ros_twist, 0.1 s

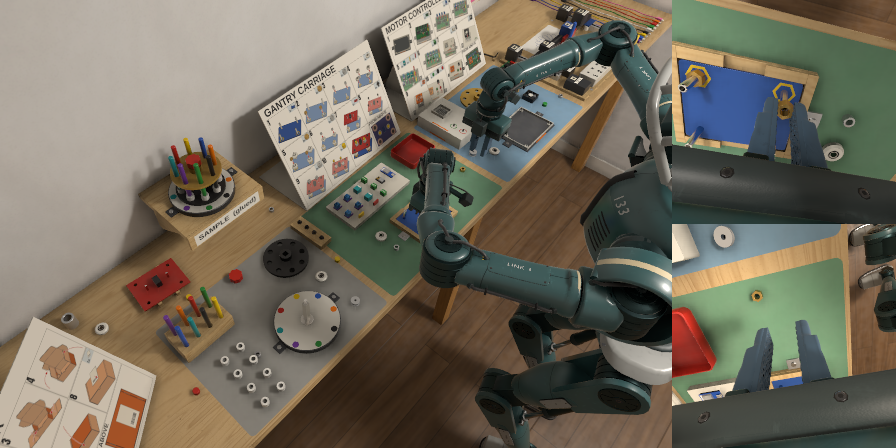R 461 -218 970, -1 0 -100, -98 18 1, 23. L 487 33 905, 1 1 -100, 20 98 1, 13. Base. Camera 226 860 1946, 34 -52 -78, -84 -54 0

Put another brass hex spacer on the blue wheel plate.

right_twist: {linear: {x: 0.000, y: 0.000, z: 0.000}, angular: {x: 0.00, y: 0.00, z: 0.00}}
right_gripper: {position: 0.023}
left_twist: {linear: {x: 0.000, y: 0.002, z: -0.009}, angular: {x: 0.00, y: 0.00, z: 0.00}}
left_gripper: {position: 0.000}
cmd_vel: {linear: {x: 0.000, y: 0.000}, angular: {z: 0.00}}
